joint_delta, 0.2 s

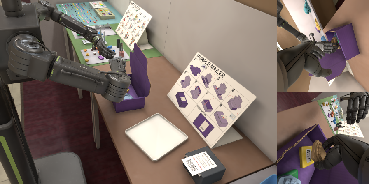R joints 68 21 -95 93 51 -39 -8, 500 71 79, 36 -3 -93, 7 100 0, 45, tips 13 9 105, 17 67 105, 3 67 105, -11 60 102, -24 62 92. L joints 56 73 -84 102 -11 36 -6, 497 217 169, 81 -48 -35, 51 86 0, 44, tips 13 -11 105, 18 -67 105, 3 -68 106, -11 -69 102, -23 -69 92. Torso joints 774. Base. Camera 135 -950 807, 34 73 -59, 92 -38 6

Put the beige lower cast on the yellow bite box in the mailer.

R463483491452472530495485t501518497i500487498m500493499r500500500l500500500 L500500500500500501499501t500500500m500500500r500500500l500500500 B500500500
